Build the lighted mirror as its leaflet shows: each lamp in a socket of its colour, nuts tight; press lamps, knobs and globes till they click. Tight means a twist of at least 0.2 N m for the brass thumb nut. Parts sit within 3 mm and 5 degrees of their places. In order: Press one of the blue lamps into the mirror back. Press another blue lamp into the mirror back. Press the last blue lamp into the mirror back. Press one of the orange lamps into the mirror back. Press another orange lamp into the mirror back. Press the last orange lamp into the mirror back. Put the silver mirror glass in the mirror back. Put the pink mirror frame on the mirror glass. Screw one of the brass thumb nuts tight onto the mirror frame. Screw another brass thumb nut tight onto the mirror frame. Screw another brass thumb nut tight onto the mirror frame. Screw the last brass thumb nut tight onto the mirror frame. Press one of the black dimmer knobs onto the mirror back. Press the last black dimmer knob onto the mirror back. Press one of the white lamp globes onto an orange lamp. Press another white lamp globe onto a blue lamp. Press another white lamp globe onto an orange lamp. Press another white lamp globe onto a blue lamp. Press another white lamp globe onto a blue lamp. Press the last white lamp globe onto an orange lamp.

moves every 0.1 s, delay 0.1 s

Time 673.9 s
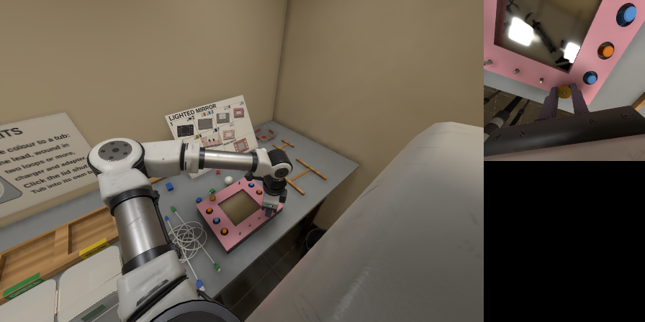C540 R524638338500600500527500596024e438561317 E462540

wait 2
R500500500500501500490
hold
R500500500500500500500
hold
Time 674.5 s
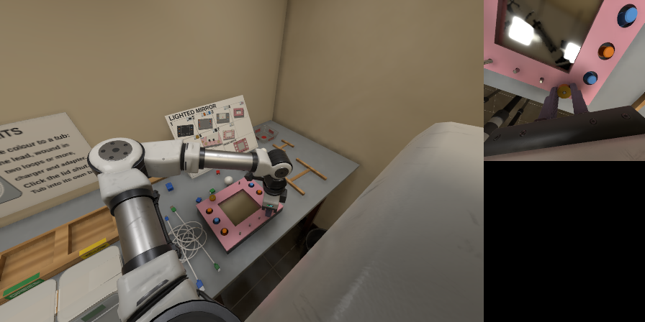C540 R524638338500600500527500596024e438561317 E462540

R500500500500503500500
R500500500500519500500
R500500500500538500500
R500500500500552500500
R500500500500559501500
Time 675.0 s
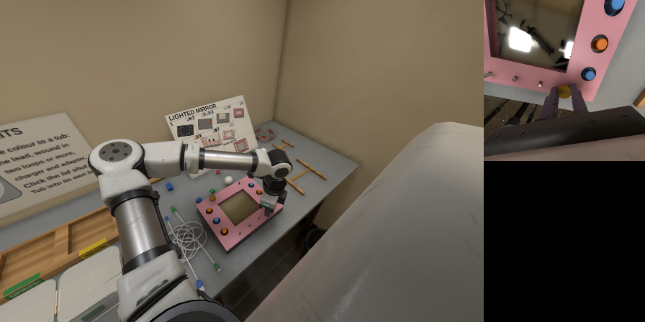C540 R524638338500600500551500586023e438562317 E462540

R500500500500562501500
R500500500500563501500
R500500500500563500500
R500500500500563500500e498511501
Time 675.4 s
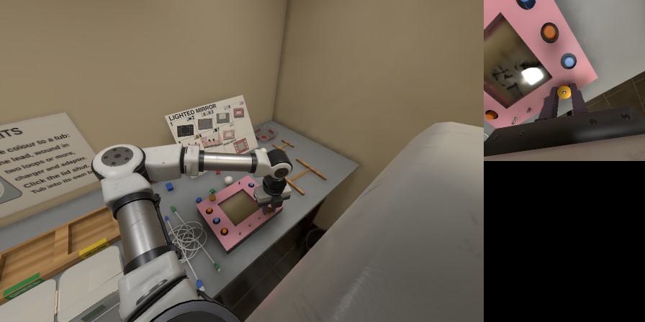C540 R524638338500600500599500517023e437566318 E462540

R500500500500562501500
R500500500500562501500
R500500500500563501500
R500500500500563500500
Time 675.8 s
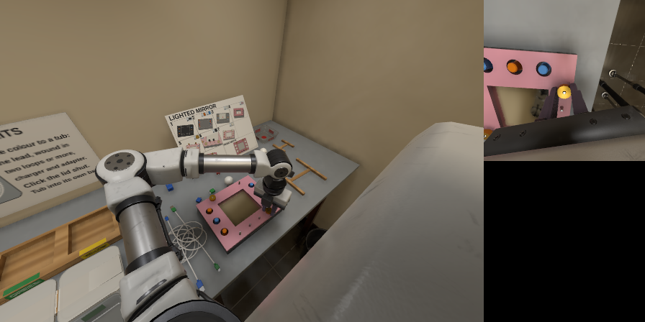C540 R524638338500600500575500434023e436570318 E462540

R501500500501563500500e499510501
R501500500501562500500
R501500500500562500500
R500500500500563500500
